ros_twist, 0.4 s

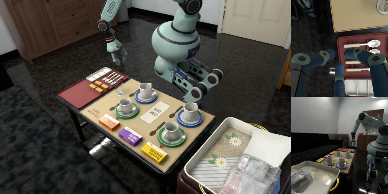R -260 -398 565, 22 13 -97, -59 -78 -23, 20, tips 0 -18 146, 16 9 146, -16 9 145. Base. Camera 741 -1175 1240, -57 55 -62, 74 67 -8

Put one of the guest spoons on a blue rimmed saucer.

twist: {linear: {x: -0.054, y: -0.025, z: -0.042}, angular: {x: -0.33, y: -0.01, z: 1.29}}
gripper: {position: 0.021}
thumb: {thumb_x: 0.000, thumb_y: 0.001, thumb_z: 0.001}
index: {index_x: -0.005, index_y: -0.002, index_z: 0.000}
middle: {middle_x: 0.002, middle_y: 0.001, middle_z: 0.000}
cmd_vel: {linear: {x: 0.000, y: 0.000}, angular: {z: 0.000}}
